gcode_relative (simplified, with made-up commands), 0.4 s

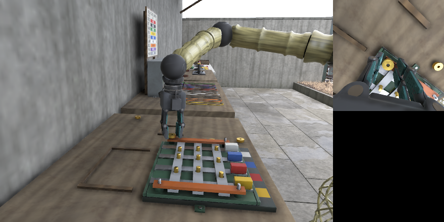R 778 -162 70, 1 0 -100, -99 -11 -1, 38. Base. Camera 907 665 373, -13 -96 -26, -99 13 1

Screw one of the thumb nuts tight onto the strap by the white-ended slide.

G91 G1 X0.4 Y-0.4 Z-0.5 A-0.3 B0.2 C43.9 S38.1
